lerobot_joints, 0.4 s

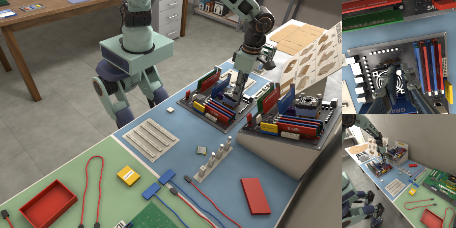R joints 31 41 56 105 -41 56 -143, 504 87 95, 1 0 -100, 9 -100 0, 10. Torso joints 312. Base. Camera 771 -612 630, -47 55 -69, 73 68 5
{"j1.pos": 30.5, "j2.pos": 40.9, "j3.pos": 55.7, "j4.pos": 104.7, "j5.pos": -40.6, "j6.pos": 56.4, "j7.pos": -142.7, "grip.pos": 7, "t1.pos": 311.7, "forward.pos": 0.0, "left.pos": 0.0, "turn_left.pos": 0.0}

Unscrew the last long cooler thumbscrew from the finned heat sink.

{"j1.pos": 31.2, "j2.pos": 41.3, "j3.pos": 56.6, "j4.pos": 104.7, "j5.pos": -41.4, "j6.pos": 56.8, "j7.pos": -146.7, "grip.pos": 0, "t1.pos": 311.9, "forward.pos": 0.0, "left.pos": 0.2, "turn_left.pos": 0.0}
